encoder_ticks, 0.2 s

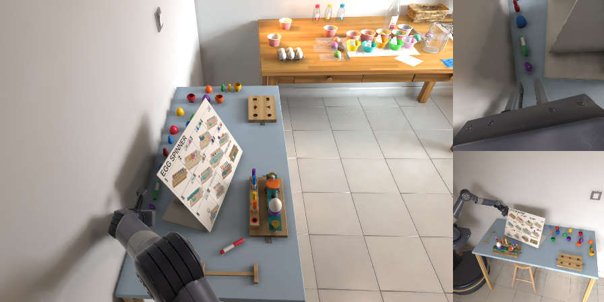R joints -44 50 69 -44 34 73, 592 401 87, 65 9 -75, 8 -100 -5, 25. Torso joints 417. Base. Camera 16 47 957, 71 7 -70, 6 -100 -5
1543,2623,2829,1546,2434,2875,25,417,0,0,2048

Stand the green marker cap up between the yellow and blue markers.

1575,2686,2716,1607,2450,2782,25,417,0,0,2048
